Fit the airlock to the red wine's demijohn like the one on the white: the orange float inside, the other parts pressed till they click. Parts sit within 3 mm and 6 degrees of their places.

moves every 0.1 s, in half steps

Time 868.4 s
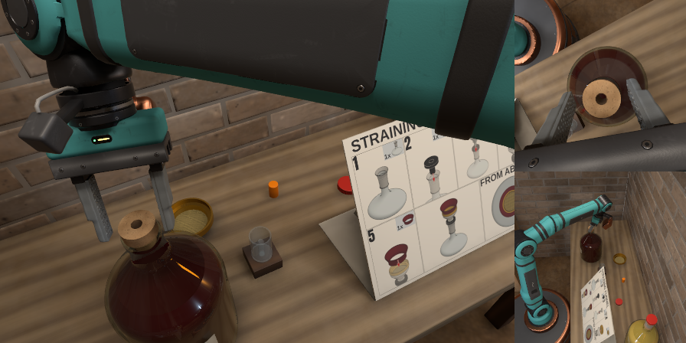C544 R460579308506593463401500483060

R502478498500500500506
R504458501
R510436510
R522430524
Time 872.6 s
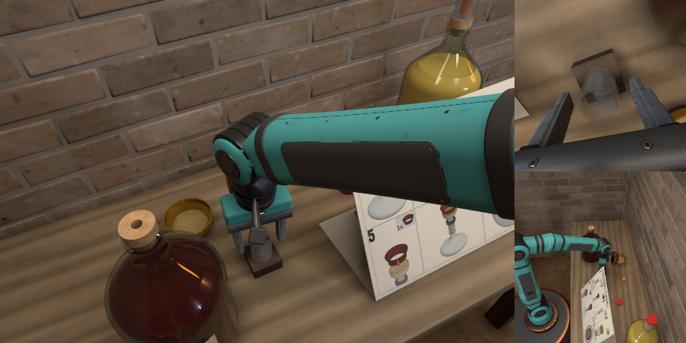C544 R491639343500600500404500472066

hold
hold
R500498500500500500468
hold
hold
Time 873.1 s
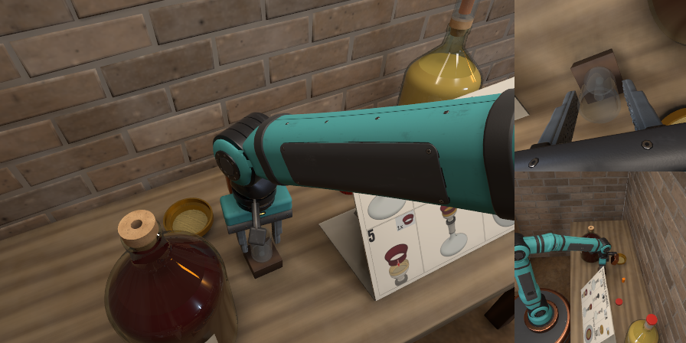C544 R491639343500600500404500472041

hold
hold
hold
R502486499
R502466499
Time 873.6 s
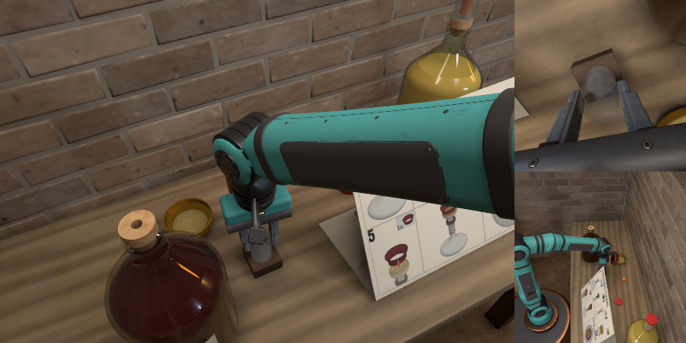C544 R491638343500600500404500472040

R501440498
R499418496500502500500
R493396490
R485378481500504500500
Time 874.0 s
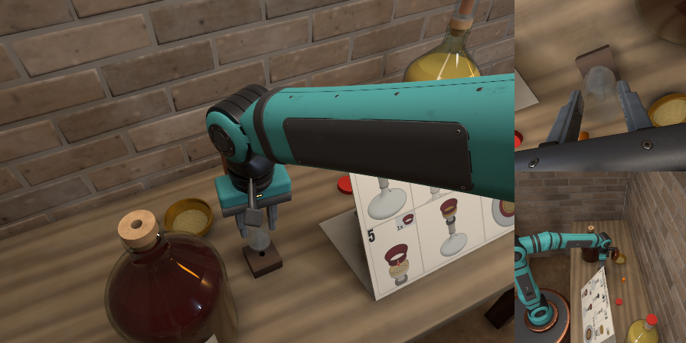C544 R491625342500600500404500473040

R474366474500506500500
R467360468500508500500
R464360464500508500500
R464362462498508500500
